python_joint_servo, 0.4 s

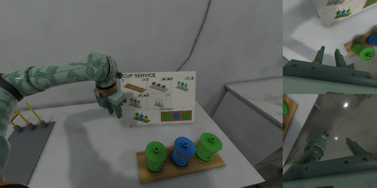R joints 65 83 -33 141 153 -135 111, 324 -336 236, 0 -1 -100, -4 -100 1, 102. L joints 92 67 -72 128 129 -119 95, 422 284 195, 8 -1 -100, -9 -100 1, 34. Torso joints 248. Base. Head 27 37. Camera 182 39 541, 71 36 -60, 46 -89 0
right.servo_j([1.127, 1.448, -0.573, 2.455, 2.675, -2.364, 1.929])
right.gripper.move(0.102)
left.servo_j([1.605, 1.175, -1.258, 2.232, 2.252, -2.072, 1.654])
left.gripper.move(0.034)
torso.move(0.248)
base.move(0.000, 0.000, 0.000)
head.move(0.473, 0.648)

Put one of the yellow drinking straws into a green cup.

right.servo_j([1.128, 1.447, -0.574, 2.456, 2.676, -2.366, 1.931])
left.servo_j([1.561, 1.471, -1.187, 2.187, 2.313, -2.053, 1.309])
